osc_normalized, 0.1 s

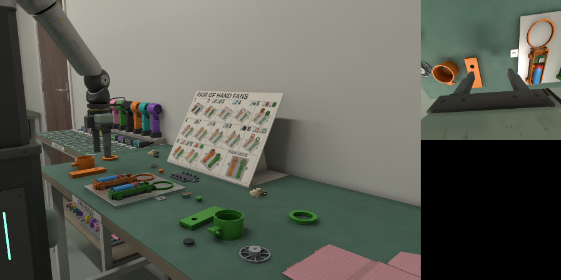R 182 -331 86, -1 0 -100, -100 3 1, 76. Base. Camera -834 81 304, 75 -64 -18, -65 -76 -1

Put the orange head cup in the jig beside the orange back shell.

[0.162, 0.009, -0.001, 0.000, 0.000, 0.000, -0.38, 0.000, 0.000, 0.000]
